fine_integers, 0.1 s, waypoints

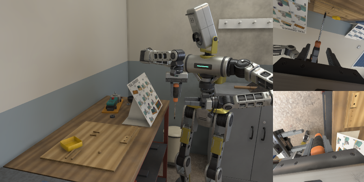R 438 -6 249, 1 0 -100, 50 -87 1, 29. L 409 46 215, 50 -87 0, 87 50 -1, 55. Base. Camera 1433 539 584, -74 -61 -27, -63 77 -1
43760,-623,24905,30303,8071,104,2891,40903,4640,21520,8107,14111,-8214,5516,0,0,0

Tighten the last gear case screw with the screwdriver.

40843,4377,24163,30348,8018,111,1892,40897,4641,21573,8121,14143,-8180,5515,-1,2,1
